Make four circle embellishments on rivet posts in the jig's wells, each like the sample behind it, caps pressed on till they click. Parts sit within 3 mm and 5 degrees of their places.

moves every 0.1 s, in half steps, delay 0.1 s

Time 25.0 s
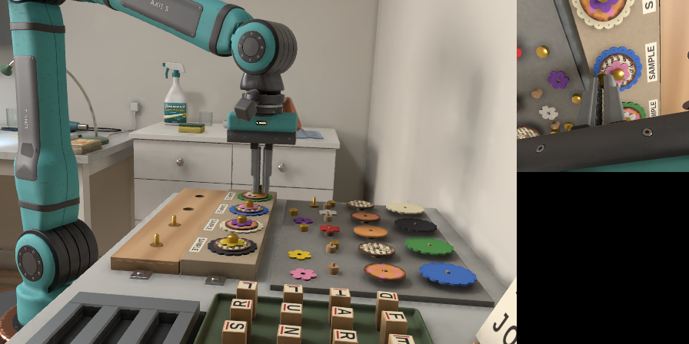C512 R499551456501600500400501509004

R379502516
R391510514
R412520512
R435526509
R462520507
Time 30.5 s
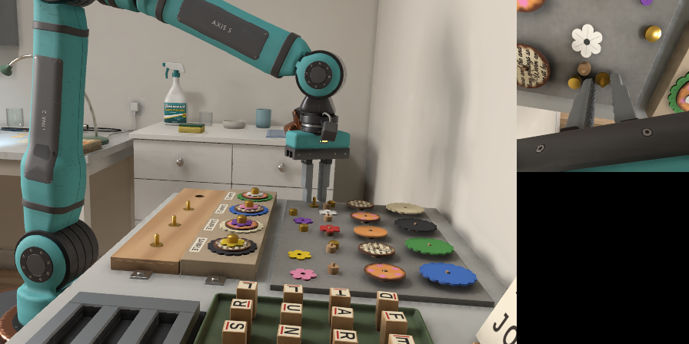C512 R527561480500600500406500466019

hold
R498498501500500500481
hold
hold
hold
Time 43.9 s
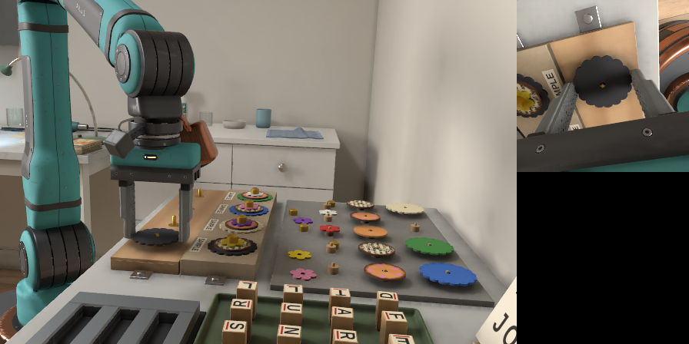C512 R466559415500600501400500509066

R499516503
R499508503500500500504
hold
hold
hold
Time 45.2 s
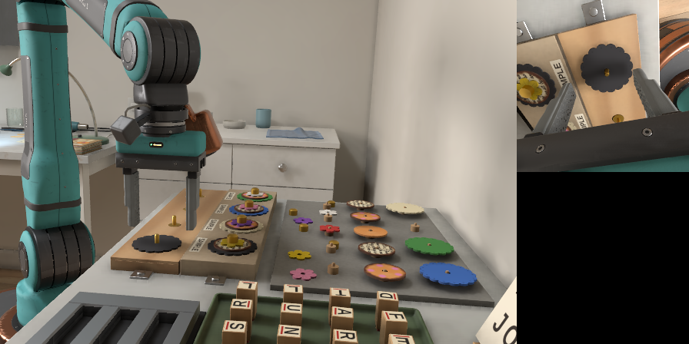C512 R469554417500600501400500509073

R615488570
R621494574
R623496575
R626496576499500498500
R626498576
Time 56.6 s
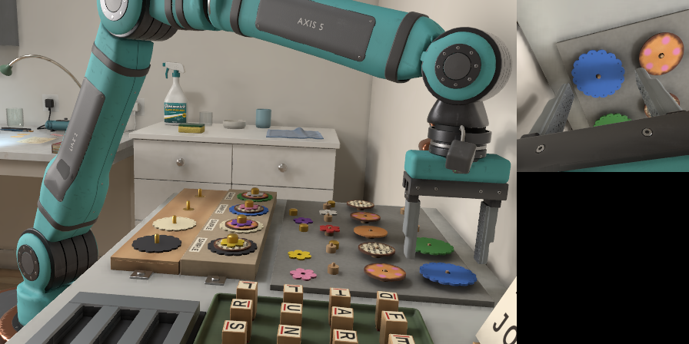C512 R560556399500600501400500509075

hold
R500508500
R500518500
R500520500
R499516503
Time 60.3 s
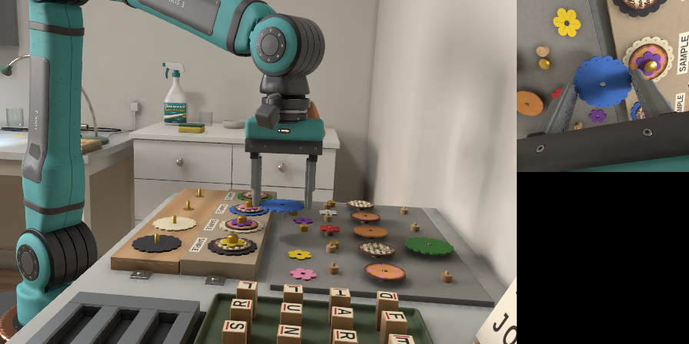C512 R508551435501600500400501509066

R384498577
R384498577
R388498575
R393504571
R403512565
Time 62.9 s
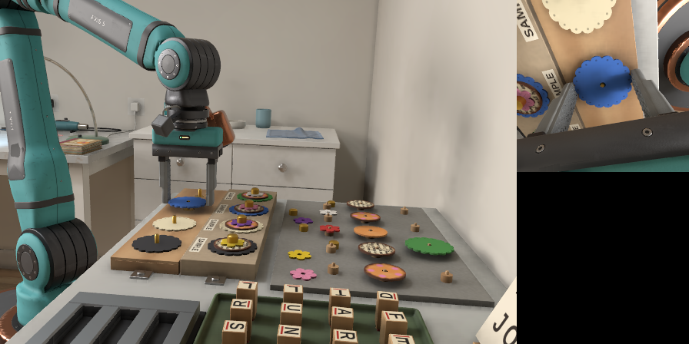C512 R470558460500600500400500509066

R498498501
R498500501
R498508501
R498516501
R498514501
R498508501500500500510
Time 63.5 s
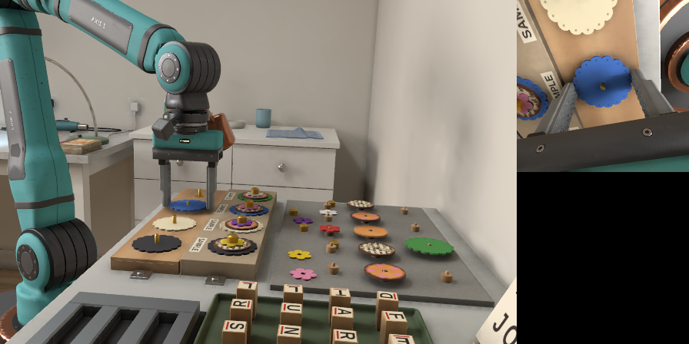C512 R471560459500600500400500509066

R498502501500500500504
R498500501
hold
hold
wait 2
R498478501
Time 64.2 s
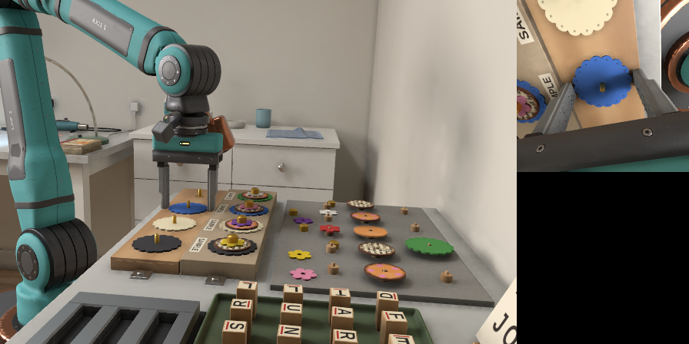C512 R470561459500600500400500510070

R502456499
R523442493
R547446483500500500505
R580462470
R603478461
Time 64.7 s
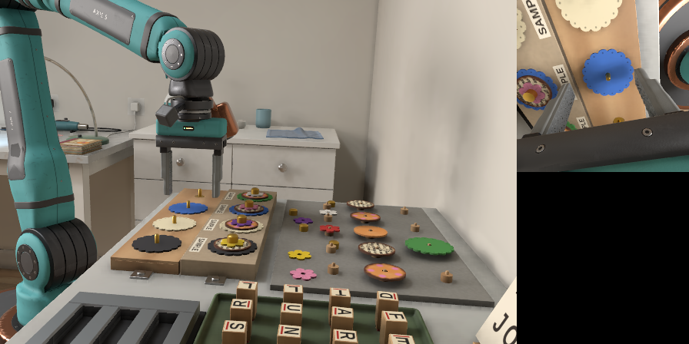C512 R473553459500600500400500509075

R618488455
R624494454
R626496454
R628498453
R628500453
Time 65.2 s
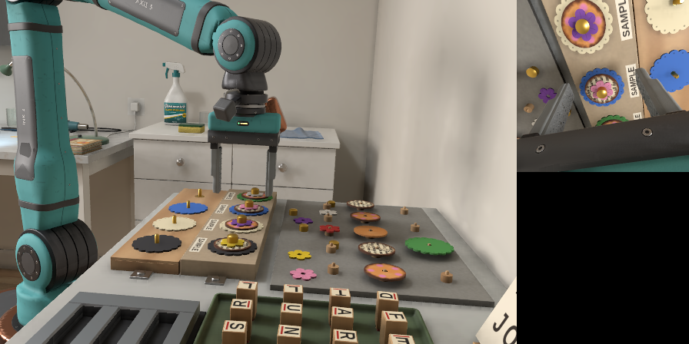C512 R497551449500600501400500510075

R628500453
R628498453
R627498451
R627498451
R628498453
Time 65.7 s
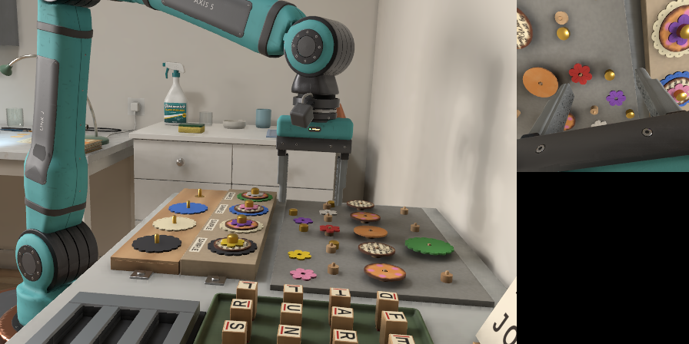C512 R524551439500600501400500510075

R626498454
R626498454
R618506457
R609516460
R586532467
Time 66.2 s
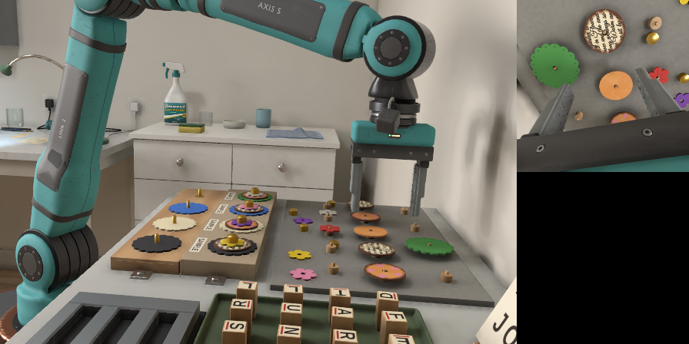C512 R550551428500600501400499510075

R564540476
R536534488
hold
hold
hold
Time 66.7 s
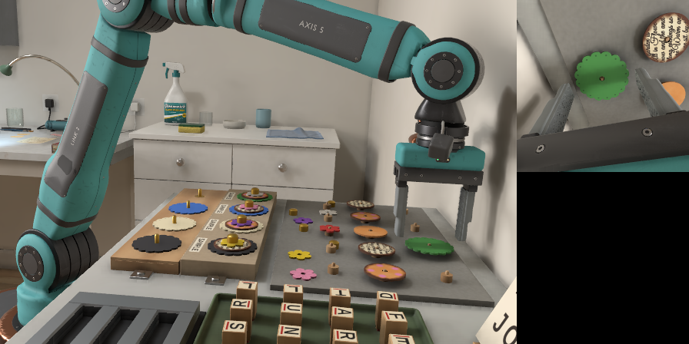C512 R563558423500600501400500510075

hold
hold
R500508500
R500518500
R500520500
R498514501
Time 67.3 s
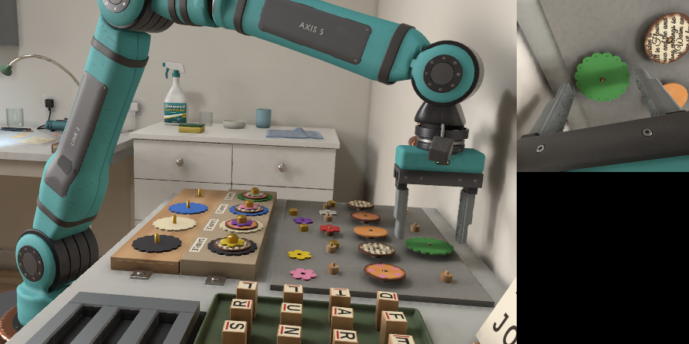C512 R563559423500600501400500509075

R498506501
hold
hold
R499498503500500500488
hold
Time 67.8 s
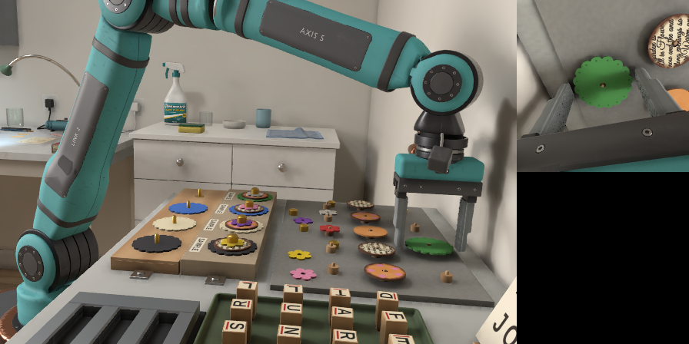C512 R563561423500600501400500509075

hold
hold
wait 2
R498476501
R494458502
R477442513
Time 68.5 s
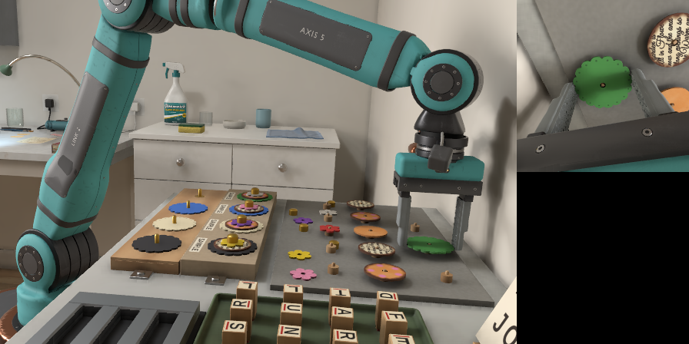C512 R563560423500600501400500509066

R456442529
R428454546
R407470559
R395484566
R388494571
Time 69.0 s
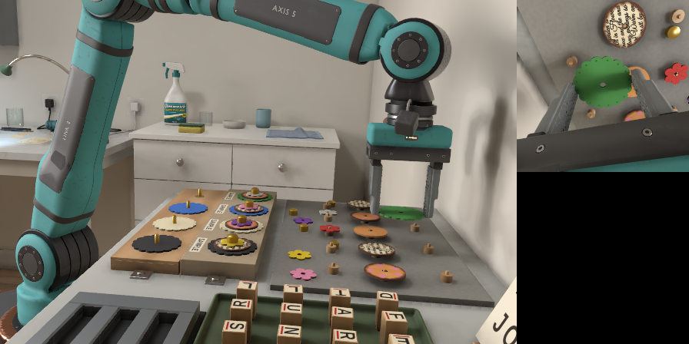C512 R551551431500600500400500509066

R387496574
R385498574
R385498572
R385498572
R387498572
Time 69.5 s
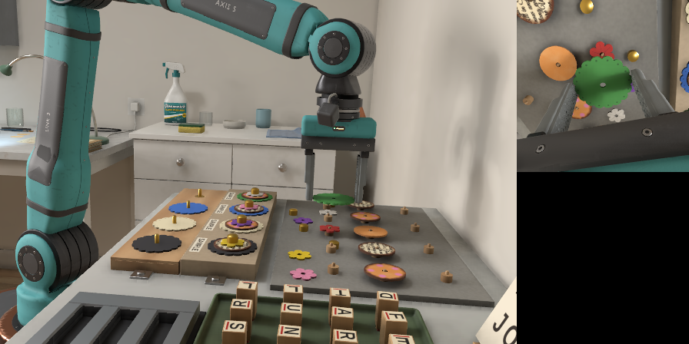C512 R528551446500600500400500509066

R387498572
R385498572
R385498572
R385496572
R387498572
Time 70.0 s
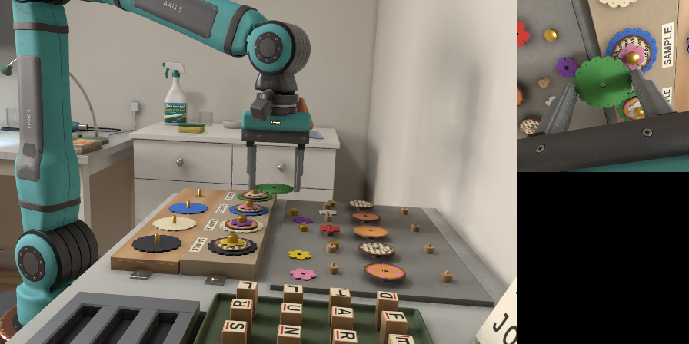C512 R507551459500600500400500509066

R387498572
R387500572
R393504567
R402512561500500500500
R421524549
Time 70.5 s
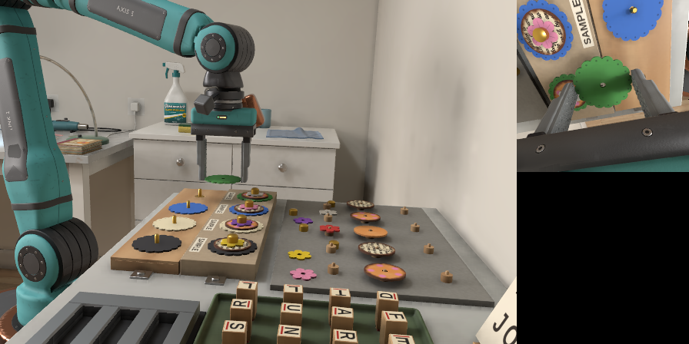C512 R482551476500600500400500509066

R441532537
R465526521
hold
hold
R498498501
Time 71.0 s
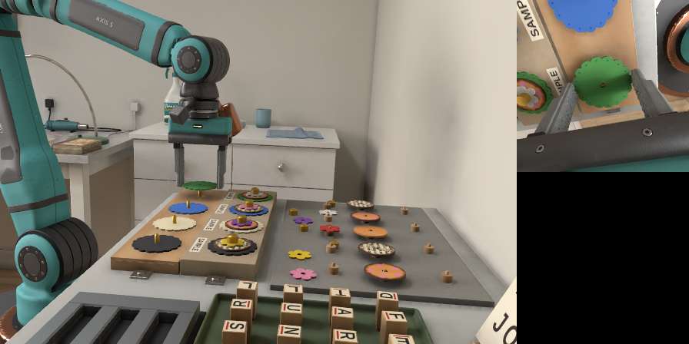C512 R473556482500600500400500509066

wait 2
R498500501
R498504501
R498510501
R498512501
R498510501
hold
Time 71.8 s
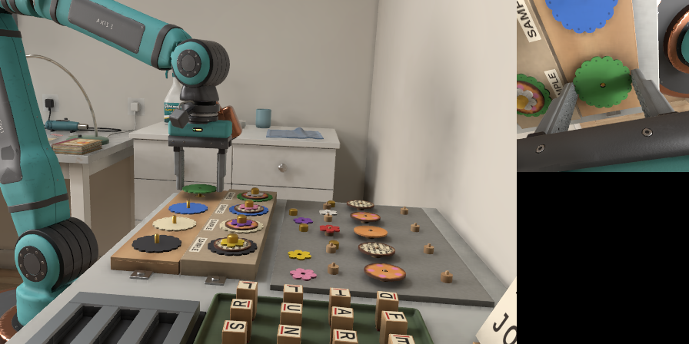C512 R473558482500600500400500509066

hold
hold
R498508501
R498514501
R498516501
R498508501500500500510
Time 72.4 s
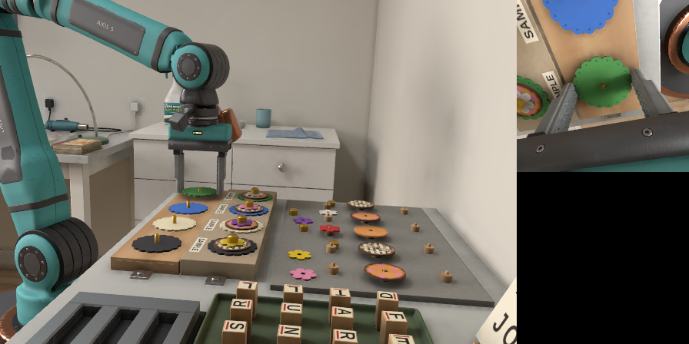C512 R473560482500600500400500509066

R498502501500500500504
hold
hold
hold
hold
hold
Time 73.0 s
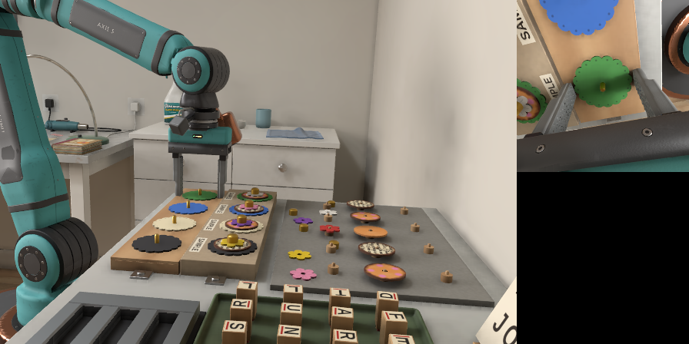C512 R473561482500600500400500509070

R498478501
R502456499
R519442484500502500500
R540446465500504500490
R568462438500508500500
R589476421500510500500
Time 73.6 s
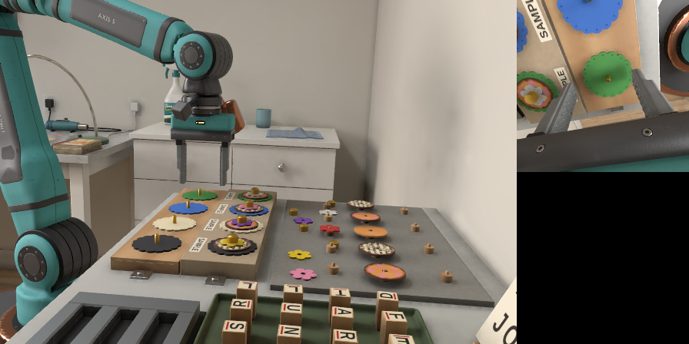C512 R474554481500600500400500510066

R601488408500512500500
R607496403500512500500
R609498402497512499500
R609498402497510499500
R609498402497510499500
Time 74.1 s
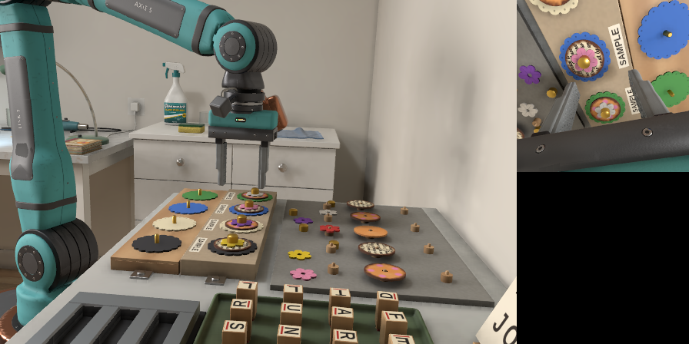C512 R495551461500600501402499518060

R609498402499512498500
R609498402499512498500
R609498402499512498500
R609498402500510500500
R607500403498512501500
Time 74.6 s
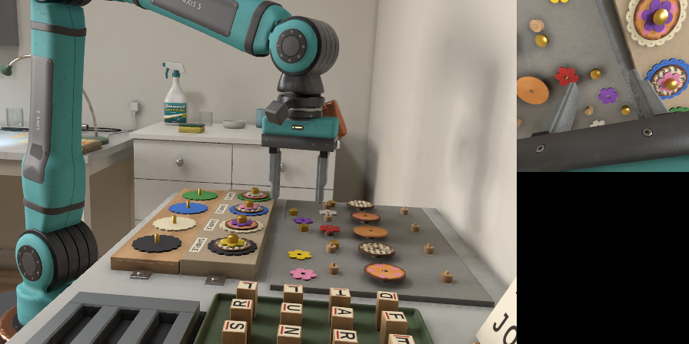C512 R518551440500600501403500526060

R601506408498510501500
R592516418497510499500
R575532435499508498500
R556542452499506498500
R532534472
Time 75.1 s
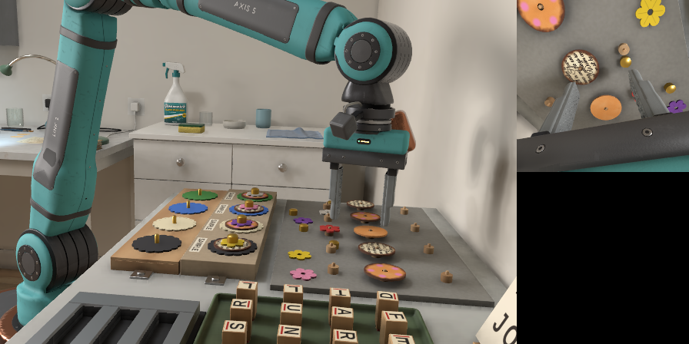C512 R539553422500600500406499533060

hold
hold
hold
hold
hold
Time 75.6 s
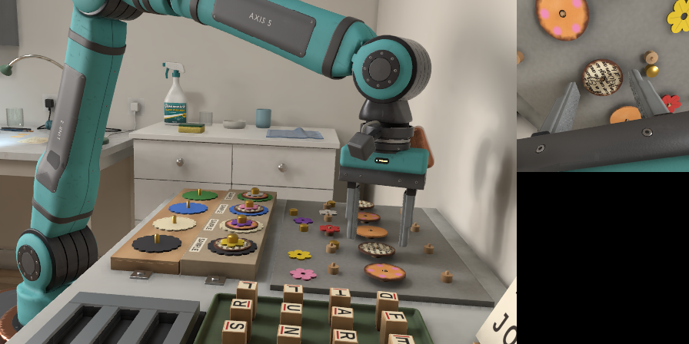C512 R543558418500600500406500535060

R499508503
R499518503
R501520502
R500514500
R498506501
hold
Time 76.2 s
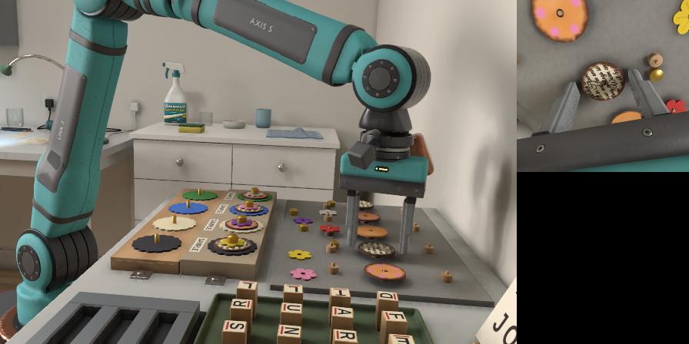C512 R543561418500600500406500535060

hold
hold
R499498503500500500486
hold
hold
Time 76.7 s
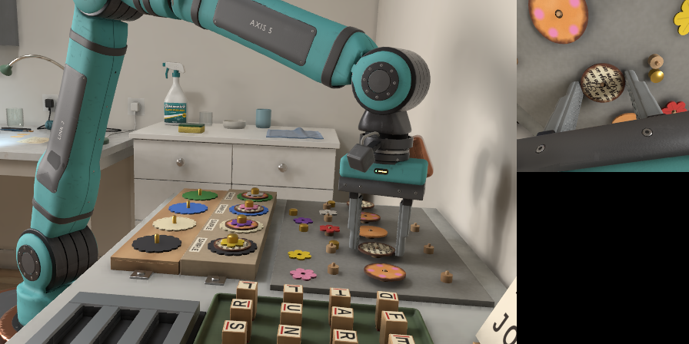C512 R543561418500600500406500535052

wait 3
R498478501
R494458500
R474442500
R446440500
R412454497
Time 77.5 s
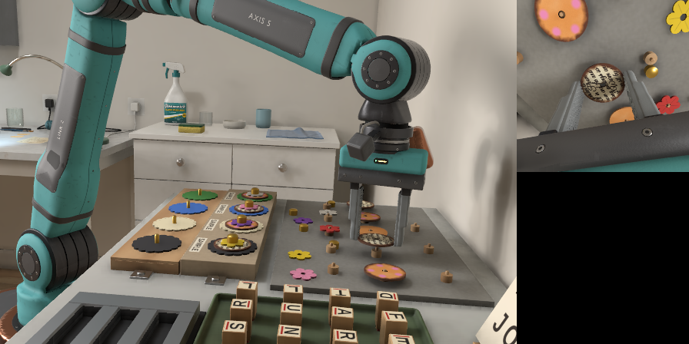C512 R542557418500600500406500535049

R388470496
R372486493
R364494495
R362498495
R360498496
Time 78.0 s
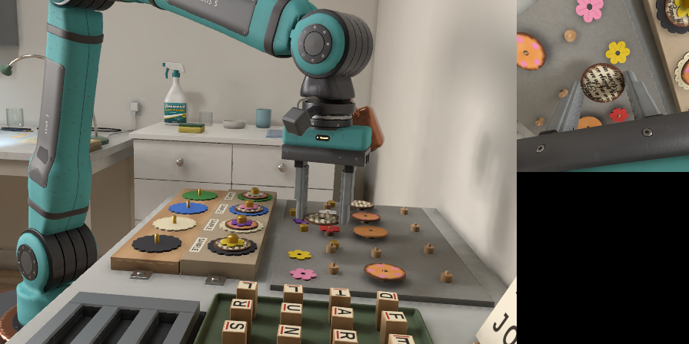C512 R520551417501600500406500534049

R362498495
R361498493
R362498495
R362498495
R369502497
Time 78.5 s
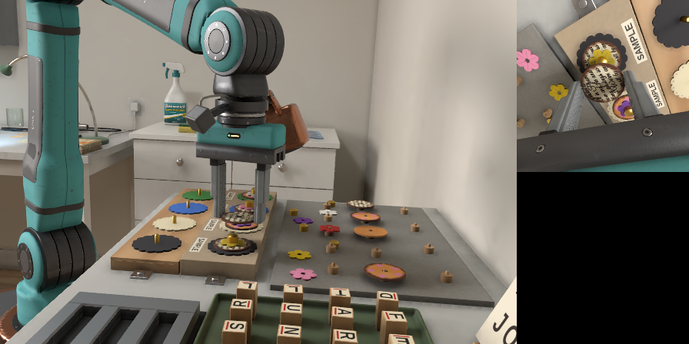C512 R495551416501600500406500534049

R380510497
R403522496
R428532497
R459526499
R481514501
